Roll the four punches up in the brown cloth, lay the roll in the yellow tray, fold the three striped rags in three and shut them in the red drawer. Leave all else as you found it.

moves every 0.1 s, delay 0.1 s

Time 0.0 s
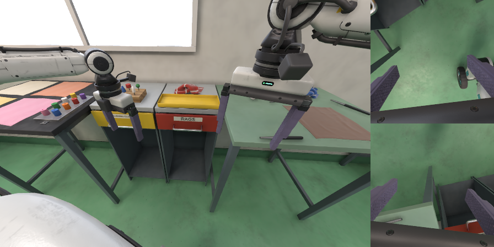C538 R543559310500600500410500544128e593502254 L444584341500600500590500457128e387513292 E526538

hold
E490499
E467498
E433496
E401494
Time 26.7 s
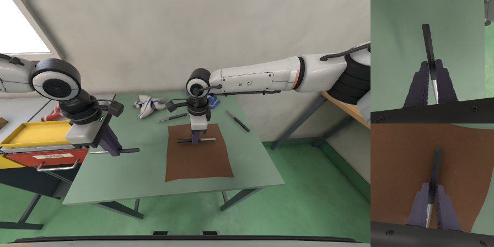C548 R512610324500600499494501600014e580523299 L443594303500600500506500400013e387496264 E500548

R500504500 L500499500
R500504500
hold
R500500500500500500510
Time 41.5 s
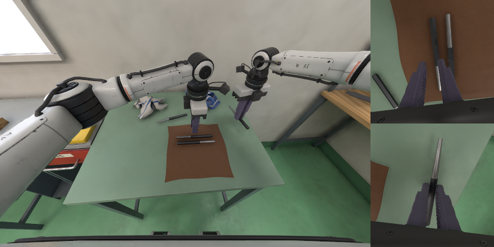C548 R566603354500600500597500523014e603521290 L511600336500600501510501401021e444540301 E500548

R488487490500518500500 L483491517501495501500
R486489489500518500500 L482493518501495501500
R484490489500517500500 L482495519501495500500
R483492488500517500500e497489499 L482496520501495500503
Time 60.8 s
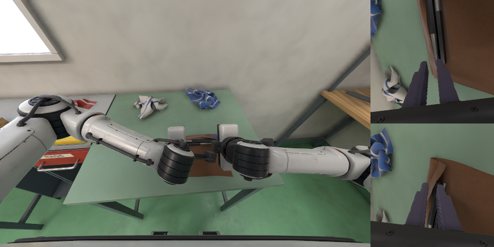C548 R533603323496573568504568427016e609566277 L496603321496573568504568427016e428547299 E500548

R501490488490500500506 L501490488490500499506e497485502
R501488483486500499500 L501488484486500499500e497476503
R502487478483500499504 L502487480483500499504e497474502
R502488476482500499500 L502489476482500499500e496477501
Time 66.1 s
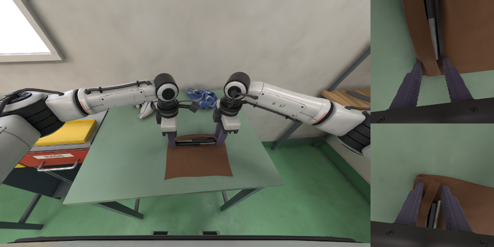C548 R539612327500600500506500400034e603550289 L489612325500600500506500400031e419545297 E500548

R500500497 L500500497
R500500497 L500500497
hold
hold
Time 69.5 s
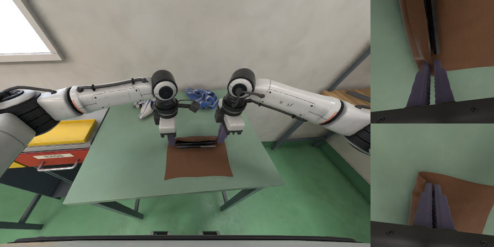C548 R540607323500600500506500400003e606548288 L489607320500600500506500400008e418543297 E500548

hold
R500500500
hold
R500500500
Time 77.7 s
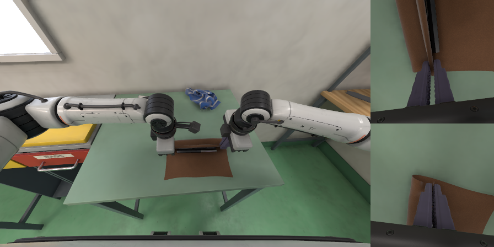C548 R542610318498597522506522403003e615550280 L488610315499598522506522403008e414544295 E500548

R501497498516500501500 L500497498516500501500
R501497499516500501500 L500497499516500501500
R501498499517500501500 L500498499517500501500e509501503
R499498499517500501500e504523486 L500498498517500501495
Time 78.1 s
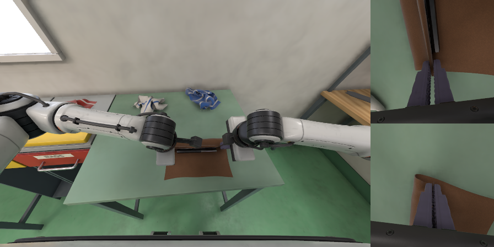C548 R543609318497589545506545411003e619552275 L488609314497589545505545411004e416544296 E500548

R499498498514500501500e502530484 L501498498514500501500
R500499498511501501500e500524487 L501499498510500501500
R500499499510501500500e500517490 L501499498509500501500
R499500500508500500500 L500499498508500500500
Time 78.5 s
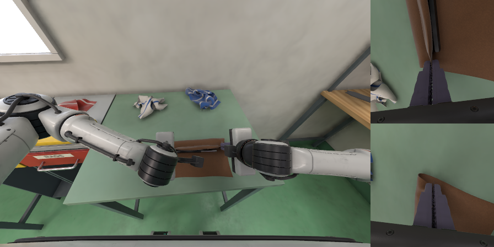C548 R542608317496578562504562422003e619563269 L488608314496578562505562422002e421546297 E500548

R499500500505500500500e500509494 L500499499505500500500
hold
hold
hold
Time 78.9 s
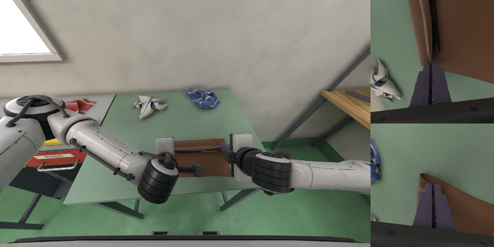C548 R542608317496574567504567426003e619565267 L488608313496574567505567426002e422547298 E500548

hold
R500496500493500500500 L500496501493500500500
R500492500487500499500 L500492502487500499500
R500489501484500499500 L499490502484500499500
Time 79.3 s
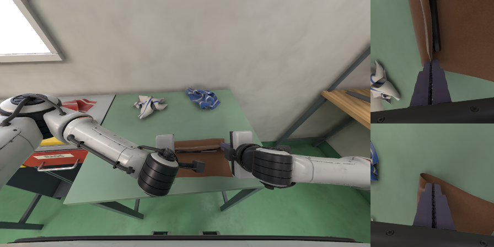C548 R542606317497580559505559420003e618563270 L488606314496581559505559420002e419544297 E500548

R500488502484500499500 L499489502484500499500
R500487503484500499500 L500487503484500499500
R500487503484500499500 L500487503484500499500
R499486504484500499500 L500486505485500499500e494488499
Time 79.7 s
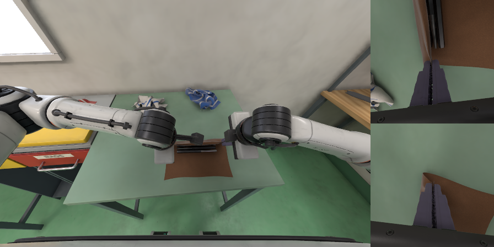C548 R542601318498593538505538408003e615557277 L488601315497593537506537407002e415540296 E500548

R499486505484500499500e488486517 L500486506485500499500e497489500
R499487506484500499500e488487516 L500487506484500499500
R499487506485500499500e487484516 L500487506484500499500
R499488507485500499500e486481516 L500488507485500499500
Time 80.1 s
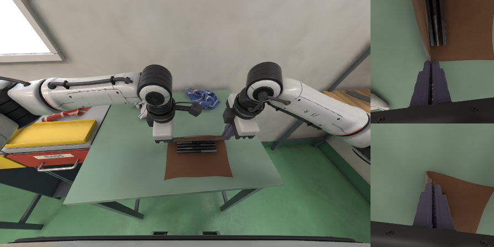C548 R542595321499599514506514401003e609551285 L488595317499599514506514401002e414536296 E500548

R499488508486500499500e488478514 L499489508486500499500
R499490507491500500500e493480509 L499490507491500499500
R500492505e497488504 L500492505
R500495502e500494501 L500495503
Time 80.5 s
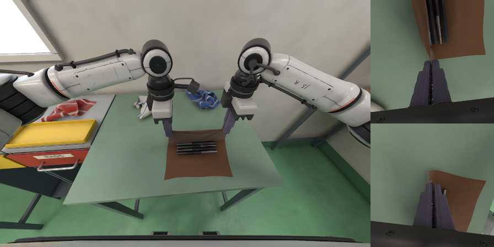C548 R541590324500600500506500400003e605543289 L488590320501600500506500400002e417535297 E500548

R500498501e501497500
hold
hold
hold
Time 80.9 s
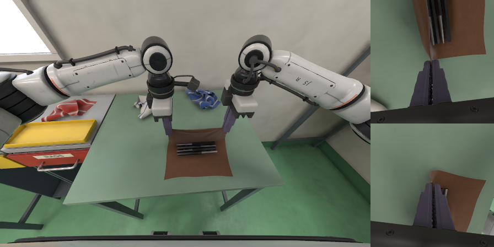C548 R541590324500600500506500400003e605542289 L488590320500600500506500400002e417534297 E500548

hold
hold
R499502509e496496503 L498502509
R499504519499500500500e492492506 L498504519499500500500
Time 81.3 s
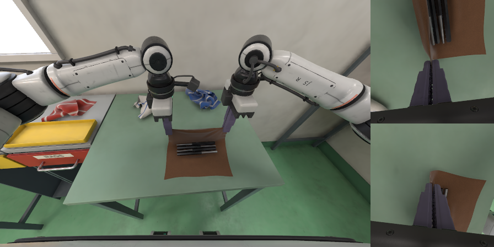C548 R541590325500600500506500400003e604542290 L487590322500600500506500400002e417534297 E500548

R498508524496500500500e487490509 L498508524496500500500
R498511525493500499500e481487512 L498511525493500500500
R497513524491500499500 L498514524491500500500
R498515523490500500500 L497516522490500499500
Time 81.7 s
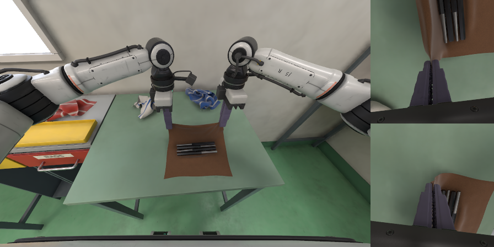C548 R540595336501599490506490401003e596538295 L487595333501599489506489401003e423536299 E500548

R499519520489500500500 L498518521490500499500
R499520518489500499500 L498519519490500500500
R498521516491500499500 L499520516491500500500
R498520513492500499500 L498520514492499500500
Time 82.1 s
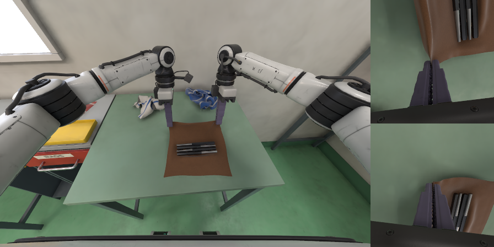C548 R539603344501596473506473404003e580540300 L486603341502596473505472404003e437540301 E500548

R499519509494500499500 L498518510494499500500
R500516506496500500500 L499516507496500500500
R500511504 L499511505
R500507503500500499513 L499506503500500501513
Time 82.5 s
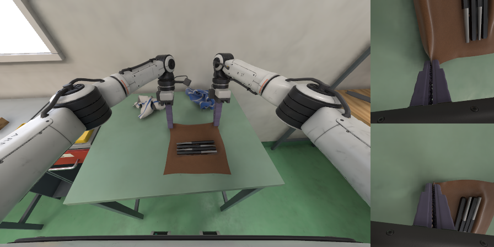C548 R539610347501594465506465406003e568542301 L486610344503594465505465406003e448542301 E500548

hold
L500501501
hold
hold
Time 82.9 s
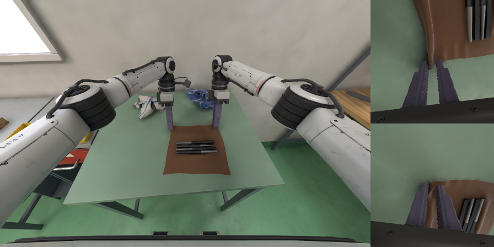C548 R539611348502594466505466406016e566542301 L485611344502594466506465406016e450542301 E500548

R500500500
hold
hold
R500499500500500500503 L500499500501500500503
R500494503502500501500 L500493502502500500500
